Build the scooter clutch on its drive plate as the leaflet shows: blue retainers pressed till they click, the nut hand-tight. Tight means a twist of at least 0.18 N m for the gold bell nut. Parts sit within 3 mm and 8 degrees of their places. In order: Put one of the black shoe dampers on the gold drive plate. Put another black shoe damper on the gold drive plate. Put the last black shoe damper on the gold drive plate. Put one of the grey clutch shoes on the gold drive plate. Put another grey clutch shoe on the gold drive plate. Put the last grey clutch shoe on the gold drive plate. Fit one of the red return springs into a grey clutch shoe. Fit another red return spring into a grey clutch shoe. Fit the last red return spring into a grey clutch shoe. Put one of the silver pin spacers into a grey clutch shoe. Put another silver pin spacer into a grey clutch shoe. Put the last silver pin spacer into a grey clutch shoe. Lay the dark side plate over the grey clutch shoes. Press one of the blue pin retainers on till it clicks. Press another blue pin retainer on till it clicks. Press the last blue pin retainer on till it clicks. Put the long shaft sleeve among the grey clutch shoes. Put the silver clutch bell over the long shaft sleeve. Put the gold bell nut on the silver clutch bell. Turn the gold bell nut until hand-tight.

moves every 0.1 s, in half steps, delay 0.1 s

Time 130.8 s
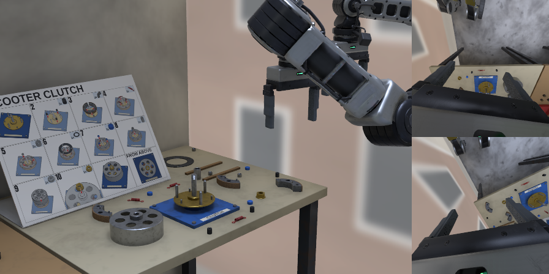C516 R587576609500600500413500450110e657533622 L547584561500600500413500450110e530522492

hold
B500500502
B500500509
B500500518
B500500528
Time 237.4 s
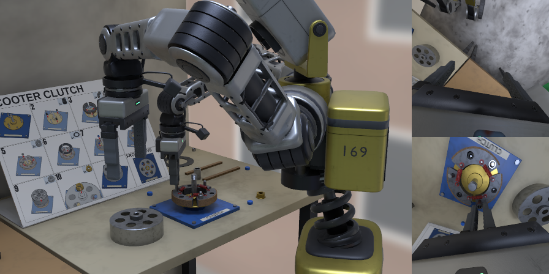C516 R478636609500600500485500401012e532562653 L464584490500600500472500404110e500522428

R500516500
R500520500
R500516500
R500510500
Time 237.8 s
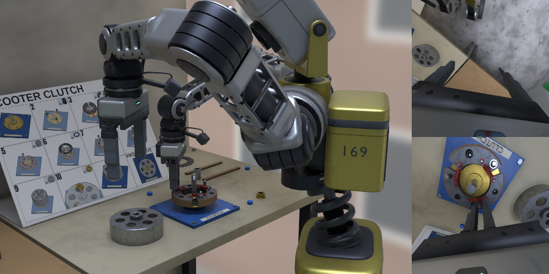C516 R478640609500600500485500401012e531564653 L464584490500600500472500404110e500522428

R500506500
hold
hold
R500502500500498500510
R500502500500498500506
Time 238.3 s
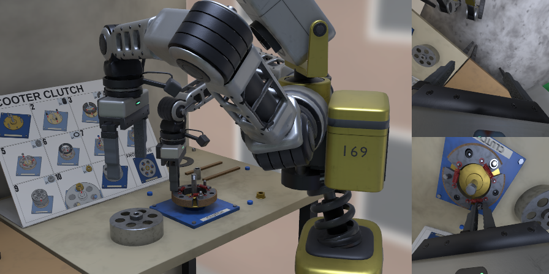C516 R478641609500600500485500401013e531564653 L464584490500600500472500404110e500522428

R500502500500500500500
hold
hold
hold
R501478506500502502500
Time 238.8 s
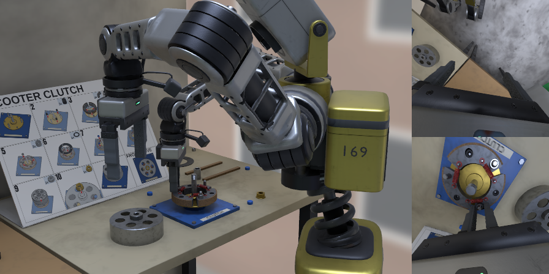C516 R478641609500600500485500401018e531564653 L464584490500600500472500404110e500522428

R500456516500504502500
R501452546501512508500
R504462578502522512503
R507478598504526514500
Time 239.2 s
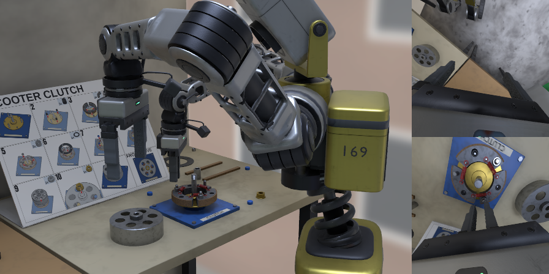C516 R478633616496600501479500402018e541562656 L464584490500600500472500404110e500522428

R506492606504528516500
R506502606506528515500e571506511
R508506608508528515500
R506506608508528515500
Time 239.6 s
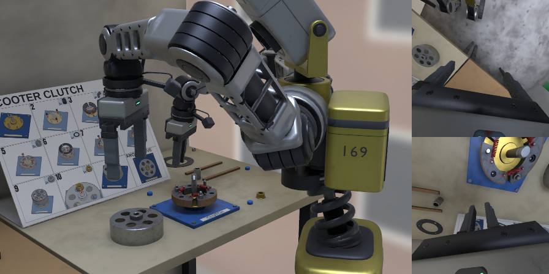C516 R480631639485599507459500409021e557564659 L464584490500600500472500404110e500522428

R506508608508528515500
R506508608510528515500
R508508608510528515503
R508508608510528513500
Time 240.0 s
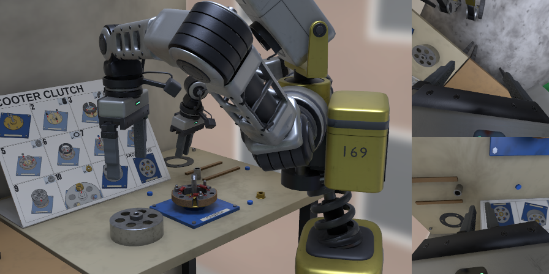C516 R482633663477596517440500420021e566567659 L464584490500600500472500404110e500522428

R508506608512528512500
R510506608512530512500
R510506608514530512504
R509508610514528510500
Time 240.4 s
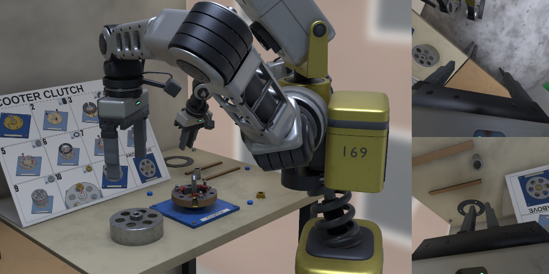C516 R484635687474591531424500435025e568569659 L464584490500600500472500404110e500522428

R509508610514528510500e484496500
R510506608516528510500e476496502
R510508608515528508500e468500501
R510512608515528508500e454504503
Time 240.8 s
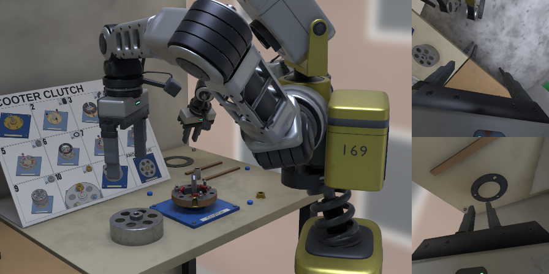C516 R487636712476585546412500453025e562568659 L464584490500600500472500404110e500522428

R510514606515528508503e445506498
R511522599515526506500
R509532586515522504500
R504536552510514502500
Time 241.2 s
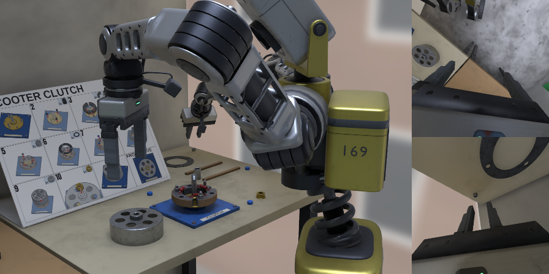C516 R490640734483579559404500472028e549572658 L464584490500600500472500404110e500522428

R499534520504506501500
R499520504
hold
hold
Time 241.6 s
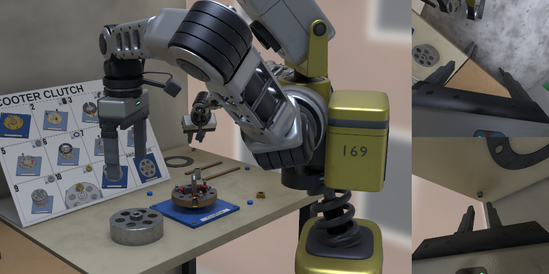C516 R490646739485576563403500476028e544575657 L464584490500600500472500404110e500522428

hold
hold
R496518501
R492532501
R492534501
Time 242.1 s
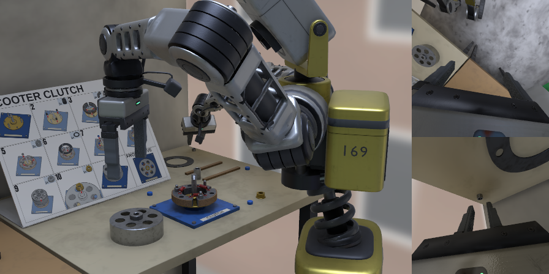C516 R490649739485577563403500476028e543576657 L464584490500600500472500404110e500522428

R498524500
R500512500
R500504500
hold
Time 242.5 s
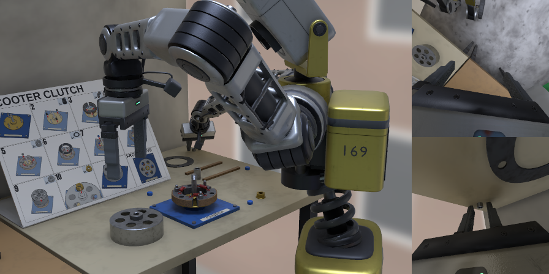C516 R489653740485576563403500476028e540581655 L464584490500600500472500404110e500522428

R500500500500500500472
hold
hold
hold
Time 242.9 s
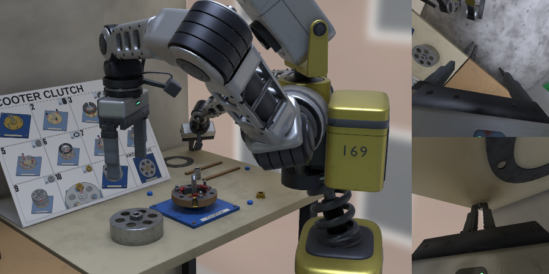C516 R489653740485576563403500476012e540581655 L464584490500600500472500404110e500522428

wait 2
R502476498500504500500
R505454493500510500500
R514454484500520500500
R518470475500532500500
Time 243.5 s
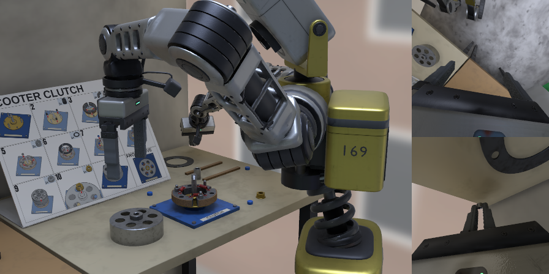C516 R490646738490576564401500484012e544575657 L464584490500600500472500404110e500522428

R520482471500538498500
R520490471500538498500
R520492471500538500500
R520494471500538500500
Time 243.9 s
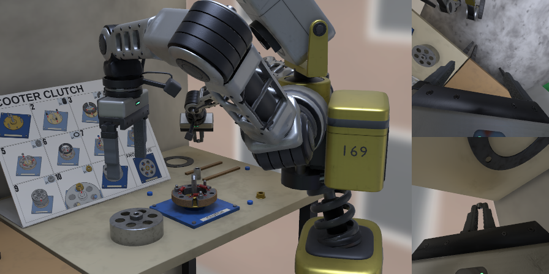C516 R495643731508576564401500513012e544572657 L464584490500600500472500404110e500522428

R519494469500538500500
R519494467498538500500
R519494467498538500500
R519494469500536500500
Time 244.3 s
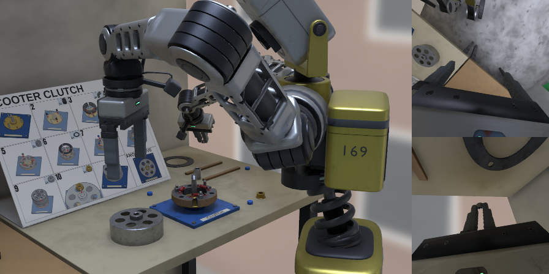C516 R499641725524577559407500538012e542571657 L464584490500600500472500404110e500522428

R519494469500536500500e481494497
R519494467500538498500
R519492467500538498500
R519494467500538500500
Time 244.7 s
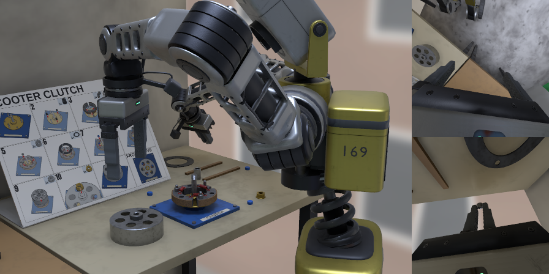C516 R503640718540576550422500562012e538570656 L464584490500600500472500404110e500522428

R519494465500538500500
R519494465500538500500
R517492465500538500500
R515492463498538500500
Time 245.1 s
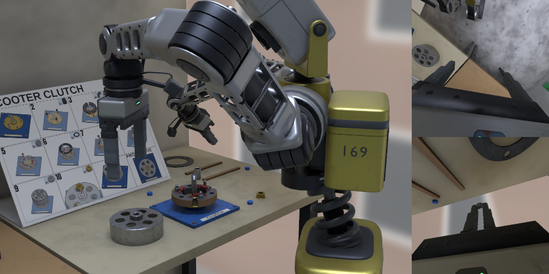C516 R507638710553577537443499582012e536570655 L464584490500600500472500404110e500522428

R512494460498536500500
R510494458500536500500
R507494456500538498500
R505494455500538498500
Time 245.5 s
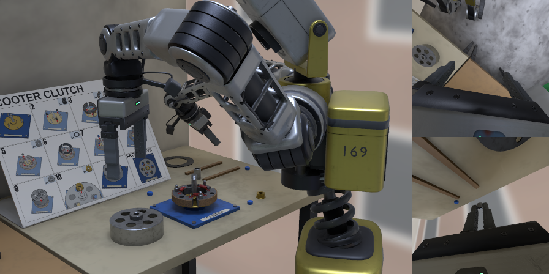C516 R509637701561577520468500595012e534571654 L464584490500600500472500404110e500522428

R503494451500538500500
R500492449500538500500
R498492450500538500500
R496494448498538500500
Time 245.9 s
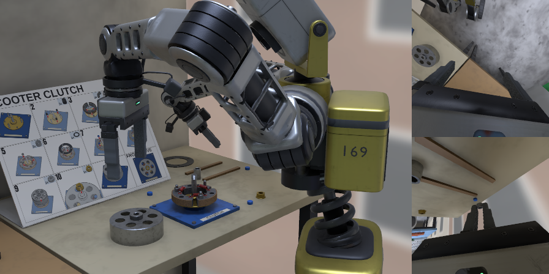C516 R509635689564577500501499600012e533571654 L464584490500600500472500404110e500522428

R498494448498538500500
R496494448500536500500
R496492448500536500500
R496492448500538500500
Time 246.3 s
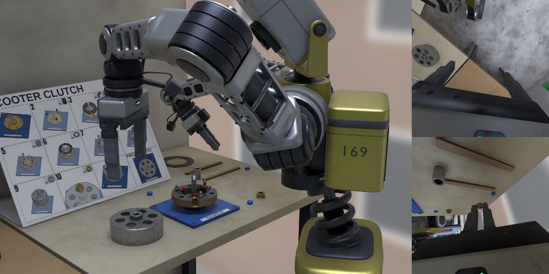C516 R509634679562577484525500597012e535571654 L464584490500600500472500404110e500522428

R494494448500538500500
R494494450498538500500
R494492448498538500500
R494492448500538500500e526492510
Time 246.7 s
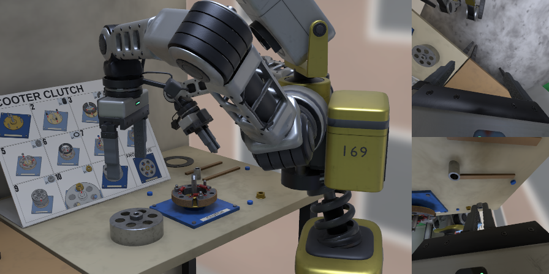C516 R507632666553577465555500584012e541571657 L464584490500600500472500404110e500522428

R494494450500538500500
R492494451500538500500
R492492451500538500500
R492492451500538500500
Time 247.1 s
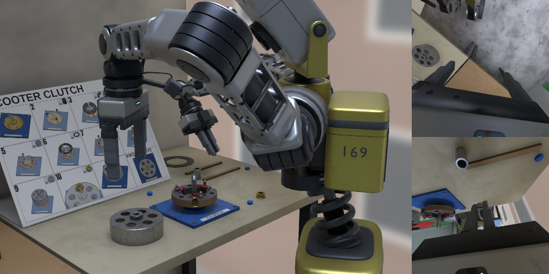C516 R506631655541577451576500564012e549570658 L464584490500600500472500404110e500522428

R490494451498538500500
R490494451498538500500
R493494453500538500500
R493492453500538500500
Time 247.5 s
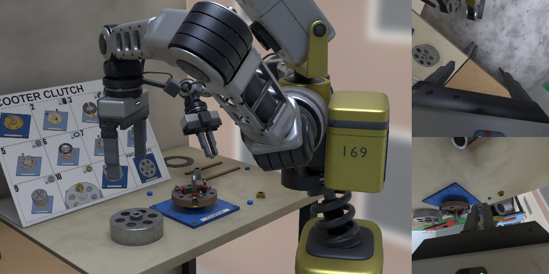C516 R504629644526577441592500540012e558570659 L464584490500600500472500404110e500522428

R491492453500538500500
R491492453498538500500
R491494453498538500500
R491494453500538500500
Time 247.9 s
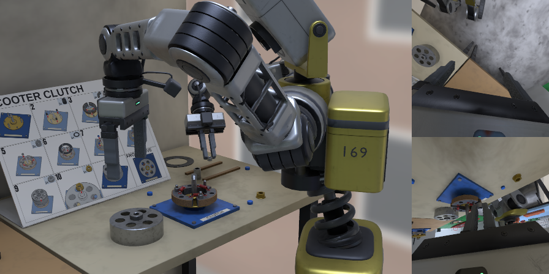C516 R502628634510577436599500515012e565570659 L464584490500600500472500404110e500522428

R491492455500538500500
R491492455500538500500
R491494455500536500500
R491498457500536500500
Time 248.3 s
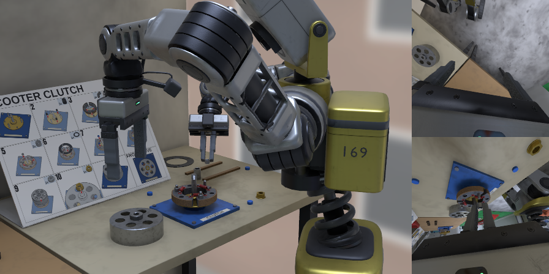C516 R500626623489577437599500483012e576570658 L464584490500600500472500404110e500522428

R492510459500536500500
R492522463500534500500
R496530476498522500500
R498534490
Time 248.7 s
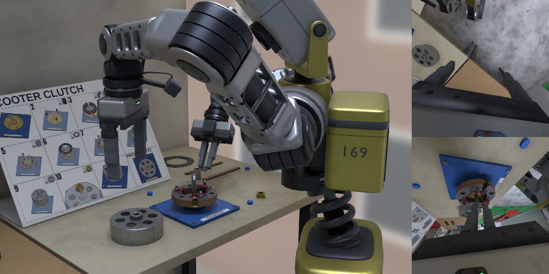C516 R498630615475577441592500461012e581570657 L464584490500600500472500404110e500522428

R500522498
R500508500
hold
hold
hold
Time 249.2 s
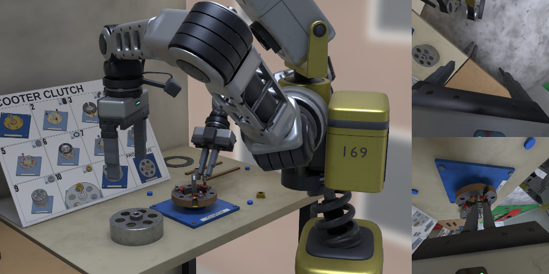C516 R498633615475576441592500460012e580570657 L464584490500600500472500404110e500522428

R500504502
R500508502502502502500
R502510502
R502508500
R500508500
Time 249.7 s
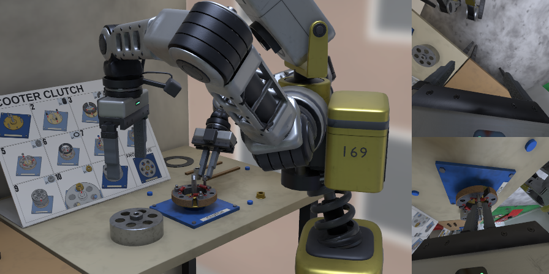C516 R498635615474577442591501459012e581570657 L464584490500600500472500404110e500522428

R498510500
R500516500
R502522500
R500520500
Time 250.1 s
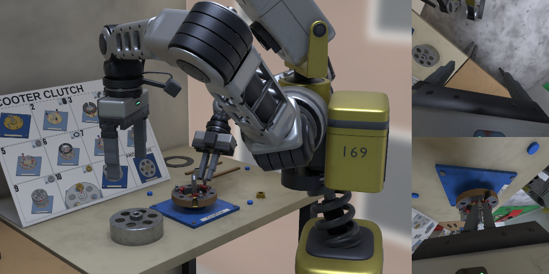C516 R498638615473577442591501459012e580571657 L464584490500600500472500404110e500522428

R500514500
hold
hold
R500502500500500498510
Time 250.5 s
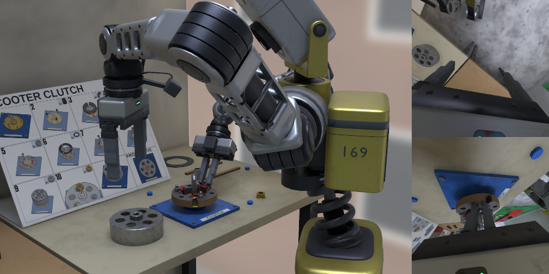C516 R498640615473577442591501460012e579571657 L464584490500600500472500404110e500522428

R500502500500500498506
R500500500500500500500
hold
R500500500
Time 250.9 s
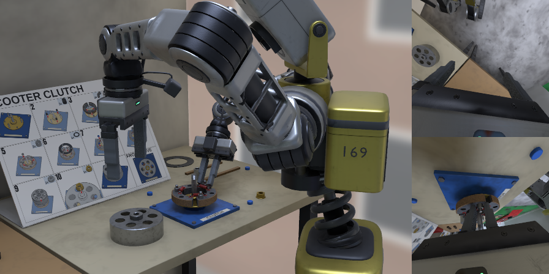C516 R498640615474577441592500460018e578571657 L464584490500600500472500404110e500522428

hold
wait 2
R499480508502502500500
R496462525506504497504
R489466558513508494500
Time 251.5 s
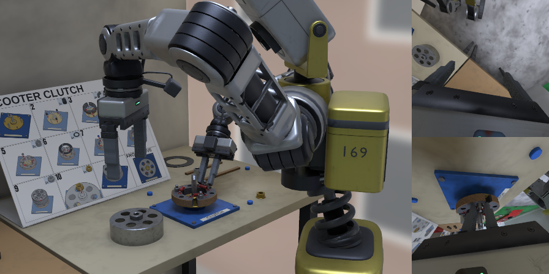C516 R498639616474577442591500459018e579571657 L464584490500600500472500404110e500522428

R482478592519512491500
R478490609523514488500
R478498611522516486505
R478504611522516486500
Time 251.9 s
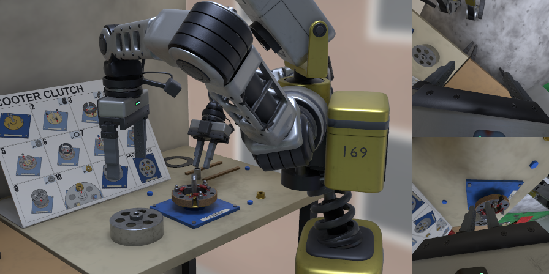C516 R494633637475587457587500450027e577570657 L464584490500600500472500404110e500522428

R480506610522516486503
R480506610522516485500e455494509
R481506612524516484503e446490506 Le498496500
R481508612524514484500e440494507
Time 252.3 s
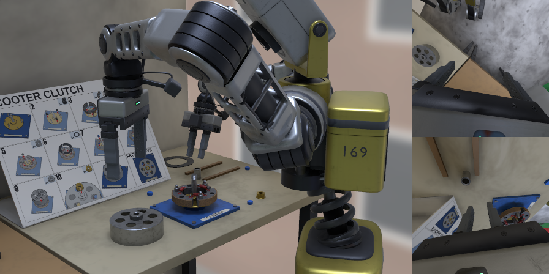C516 R490634661481595474580500440033e568569659 L464584490500600500472500404110e500521428

R481510612522514483503e434498504
R480514610522516483500e423498500
R482520606520516483500e416500495
R484534595518512483500
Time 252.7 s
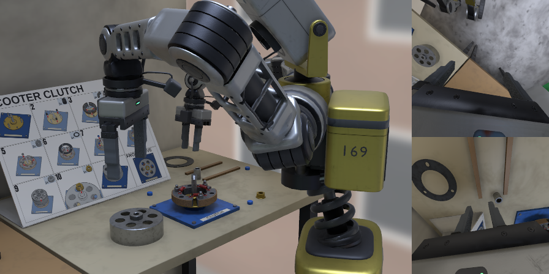C516 R486636686492599491572500431036e551569659 L464584490500600500472500404110e500522428

R486548581516510485500
R491550550511506492500
R497542521506502497500
R499526506
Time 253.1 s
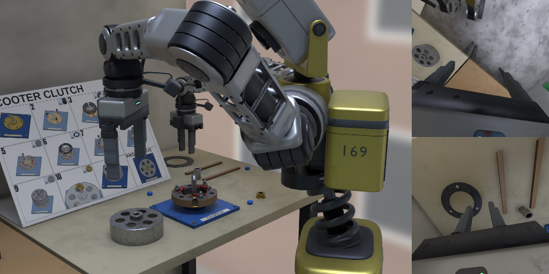C516 R484646700500600499568499426036e537574655 L464584490500600500472500404110e500522428

hold
hold
hold
hold
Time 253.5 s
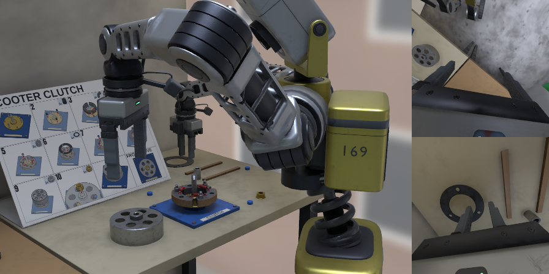C516 R484648700500600500568500427036e537574655 L464584490500600500472500404110e500522428

R496512501
R494526501
R494530501
R496526501
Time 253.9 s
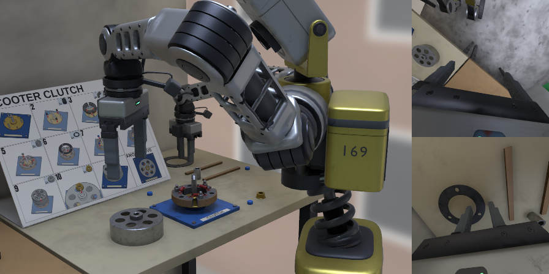C516 R483652700500600500568500427036e534577654 L464584490500600500472500404110e500522428

R498520500
R500514500
hold
R500502500500500500503
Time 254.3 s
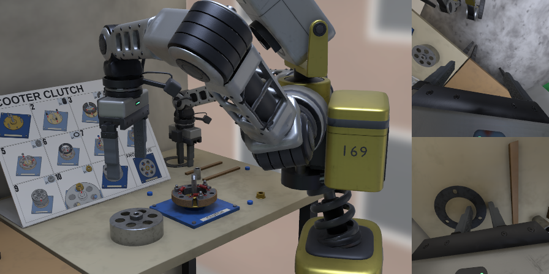C516 R483655700500600500568500427036e533579653 L464584490500600500472500404110e500522428

hold
R500502500500500500461
hold
hold
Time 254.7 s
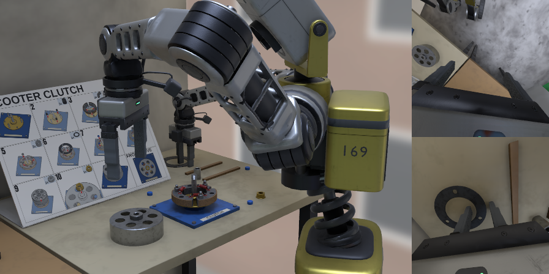C516 R483655700500600500568500426023e533579653 L464584490500600500472500404110e500522428

hold
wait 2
R503480495500498500500
R510458488500492500500
R524450472500480500500
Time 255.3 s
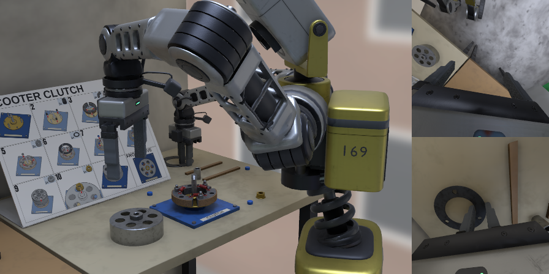C516 R483654700500600500568500427023e534578654 L464584490500600500472500404110e500522428

R535456454500470500500
R540468445500464500500
R540480445498464500500
R540484445498464500500
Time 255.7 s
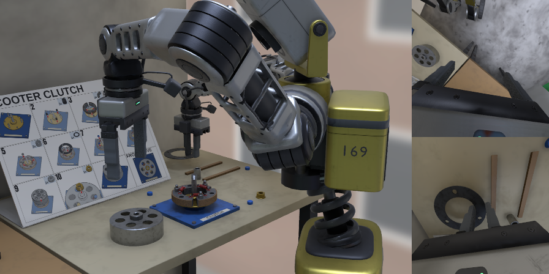C516 R491644690500600501584500445023e555570659 L464584490500600500472500404110e500522428

R536484446500464500500
R533484448500462500500
R529484449498462500500
R525484450498464500500
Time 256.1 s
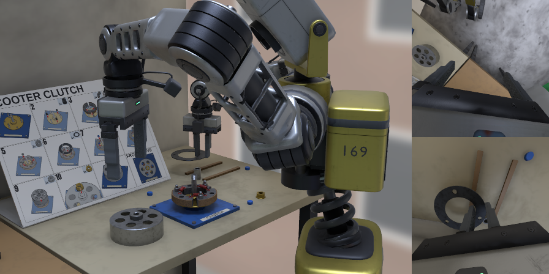C516 R499641678500600500596500471023e568569659 L464584490500600500472500404110e500522428

R519484453500464500500
R511484454500464500500
R505484455500464500500
R502484457500464500500
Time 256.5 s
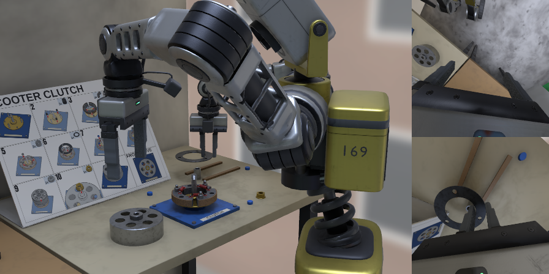C516 R502638669500600500600500495023e572569658 L464584490500600500472500404110e500522428

R498484458500464500500
R494484458500464498500
R492484459500464500500
R490484461498464500500
